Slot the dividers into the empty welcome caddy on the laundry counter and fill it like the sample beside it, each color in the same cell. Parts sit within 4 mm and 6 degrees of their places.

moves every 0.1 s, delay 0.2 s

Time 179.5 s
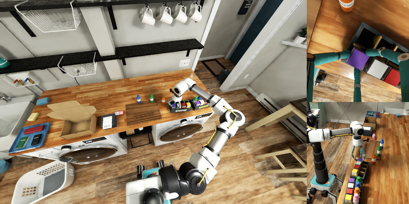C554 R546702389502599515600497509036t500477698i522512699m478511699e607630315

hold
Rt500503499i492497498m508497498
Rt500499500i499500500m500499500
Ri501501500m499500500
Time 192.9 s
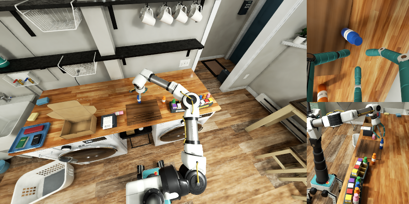C554 R462684412491590543508458590040t500474700i523513700m477513700e547621338

R494502500501499500500
hold
hold
R499499498
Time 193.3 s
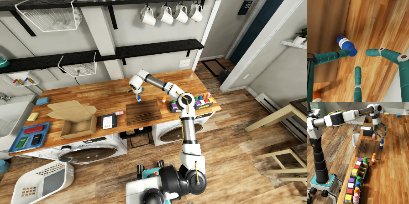C554 R459685413491590543508457590040t500474700i523513700m477513700e544621339

hold
R499499498
R499503498
R499508498
R499514498
R500517498
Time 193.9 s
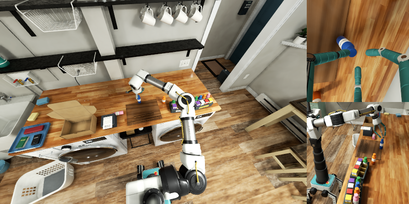C554 R459686413490590543507457590040t500474700i523513700m477513700e544622339

R500519498
R499519498
R499516498
R499513499
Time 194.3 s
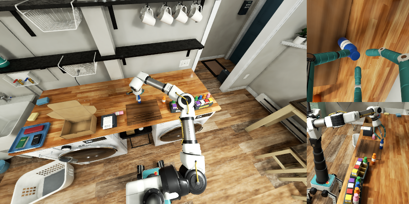C554 R459691413491590543507457590040t500474700i523513700m477513700e545624340

R499508499
hold
hold
hold
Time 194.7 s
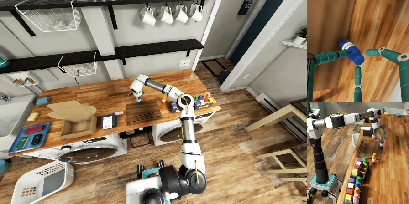C554 R459695413491590543507457590040t500474700i523513700m477513700e545626340

hold
Rt500506500i495497500m505497500
Ri491495500m510494500
Rt500506500i495497500m505497500
Rt500506500i495497500m505497500
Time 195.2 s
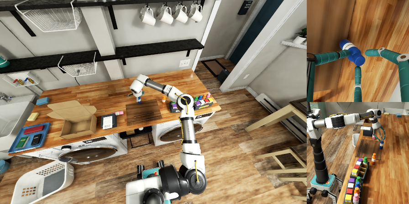C554 R459695413490590543507457590027t500479700i517509700m484510700e545626340

Rt500505499i495497498m505497498
Rt500510496i487493495m514492495
Rt500515494i480488491m520488491
hold
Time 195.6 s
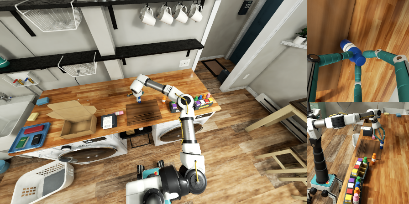C554 R459695413490590543507457590022t500484699i515508699m485509700e545626340

R499496498i480490492m520489491
R499490498
R499478499500501500500i480491492
R499464499499502500500m520490492
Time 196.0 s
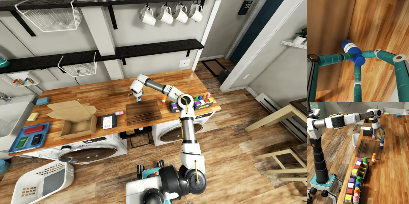C554 R459695413491590543507457590019t500486698i515507699m485508699e545626340

R506453498499503500500
R518447496498505500500
R535449494498506500500e523476490
R550457493498506500500
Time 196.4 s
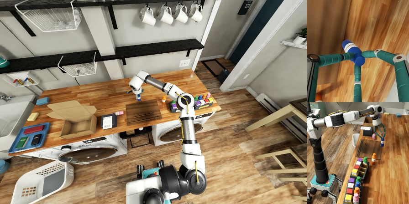C554 R462681413492590542510459590019t500486698i515507699m485508699e545621338

R561466491498506500500
R567474491498506500500
R570480491498506499500
R571482490498505499500
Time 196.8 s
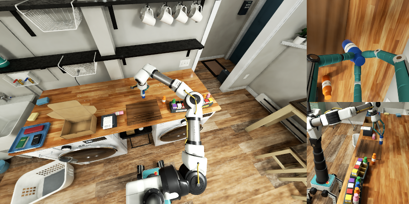C554 R480671411494591541516460590019t500486698i515507699m485508699e558615335

R571485490498505499500
R571485490498505500500i479492492m521491492
R571486490498506500500e552501479
R571486490498506500500e550501477
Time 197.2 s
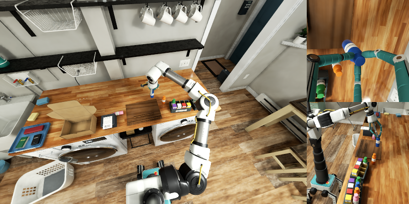C554 R502667408497592540521462590019t500486698i514507699m485508699e575614330

R571486489498506499500
R572487489497506499500
R572488490498506499500
R572490491498505499500
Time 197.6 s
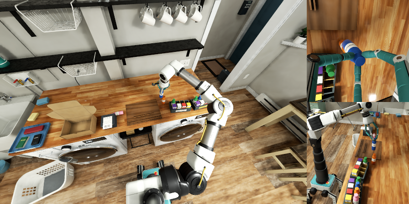C554 R521664406499592538526463589019t500486698i514507699m486508699e589615323

R570491490498505499500
R567494490498505499500
R560498491498506499500e531510477
R550503493498505499500
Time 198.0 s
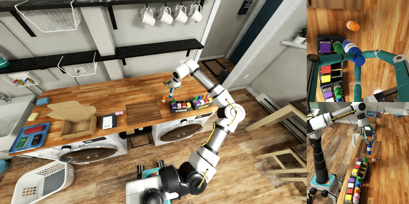C554 R543661403501593536530465589019t500486698i514507699m486508699e601618315

R536507494499504499500
R522509496499503499500
R511508497i479493492
R504504498
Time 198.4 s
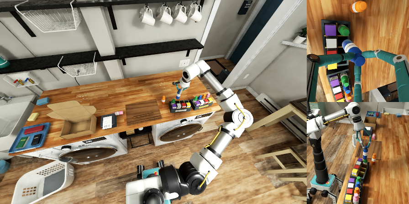C554 R556663401503594535534466588019t500486698i514507699m486508699e607620310

hold
hold
hold
R498504498501500500500
R497510497t500510497i479492492m522492492
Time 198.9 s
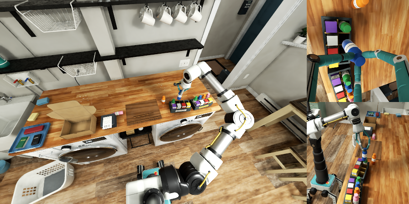C554 R557664401504594534535466587019t500486698i514508699m485508699e608621310

R497519497502500499500
R497527497503500499500
R497533498
R498536498
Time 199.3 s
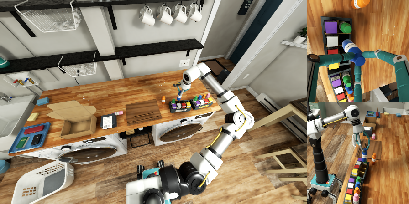C554 R557668401504593536535465587019t500486698i514508699m486509699e610623309

R499535498
R499533498
R499532498e506511498
R499532498
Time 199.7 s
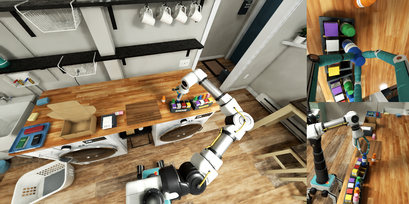C554 R557680401505593537535463586019t500486698i514508699m486509699e612627309

R499531498i478493492m522491491
R498529498
R499524498
R499517499
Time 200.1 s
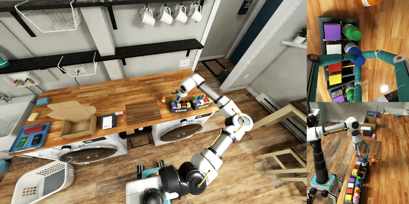C554 R557691401505593537535464586019t500486698i514508699m485508699e613630309

hold
hold
hold
hold
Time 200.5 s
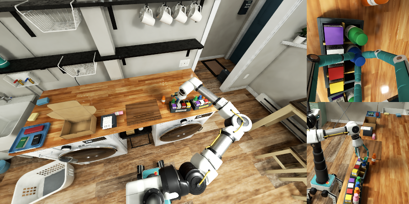C554 R557695401505593537535464586019t500486698i514508699m485509699e614632309

R499500499t500505498i489496496m511496496
Rt500499500i500500501m500500501
Ri501500500m499500500
R499498498t500498500i501501500m499501500
R499493498t500498500i501501499m499501499
R499485498t500497500i502501500m498501500
R499475499t500493501i506503500m494503500
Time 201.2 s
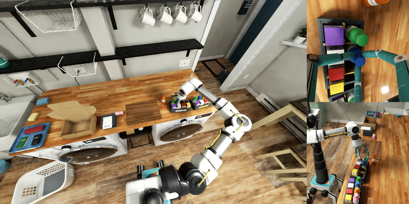C554 R557695401505593537535464586025t500483698i517510699m483510699e614632309

R496467499501499500500t500492501
R485466503501496500500i504503500
R470469508502493500500t500497501e484485512
R452479514502490500500
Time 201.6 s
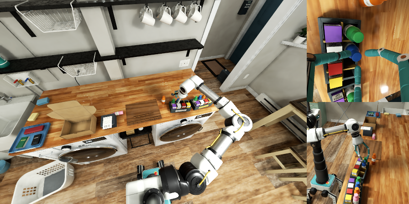C554 R556687401504592538534463586038t500475699i522512699m478513699e613630309

R440490517503489500500
R435500519503489500500t500499500
R436505518503490500500
R444508516503491500500
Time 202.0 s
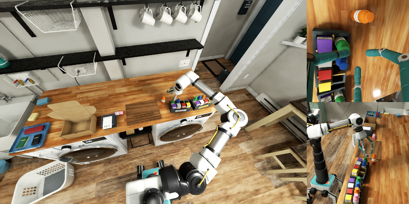C554 R538683407500591540524461589040t500474699i522513699m477513699e604626316

R454509512503492501500
R468509508
R480508504502496501500
R490505501
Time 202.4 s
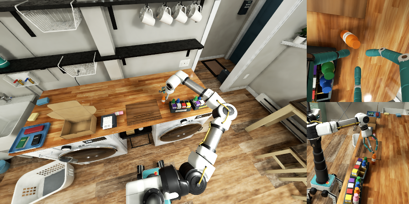C554 R526686411496591542517459590040t500473699i522513699m477513699e596626323

R495503500
hold
hold
hold
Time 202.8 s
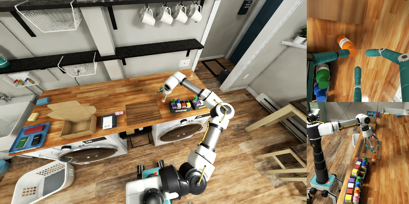C554 R523687412495590543516458589040t500473699i522513699m477513699e595626324

hold
R499503498
R499508498e501502500
R499513498
R499516499499499500500
R499517498
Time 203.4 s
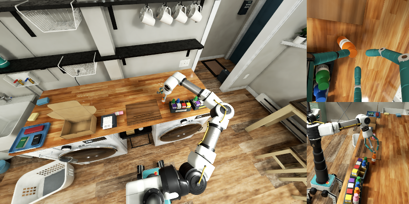C554 R523690412495590543516458589040t500473699i522513699m477513699e595627324

R500519498
R500516498
R499513499
hold
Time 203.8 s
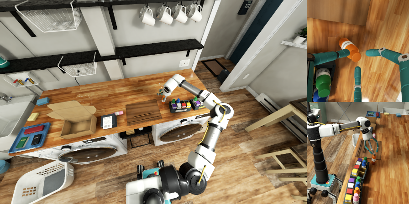C554 R523695412495591542515459590040t500473699i522513699m477513699e595629324

hold
R499500498
R499499498
hold
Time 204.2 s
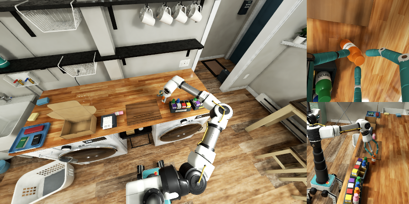C554 R523697412495591542515459590040t500473699i522513699m477513699e595629325

hold
Rt500503500i499499500m502499500
Rt500508500i494496500m507496500
Rt500501500i499499500m501499500
Rt500505498i493496498m507496498
Rt500502500i499500500m502499500
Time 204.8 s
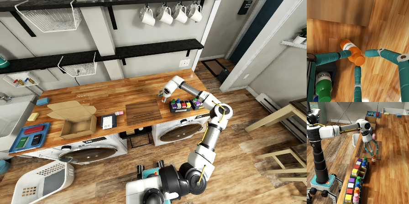C554 R523697412495591542515459590030t500479699i519511699m482510699e595630325

Ri498499501m503498501
Rt500502501i499499501m502499501
Rt500504500i497498500m503498500
Rt500501500i498499500
Rt500507498i491495497m510494496
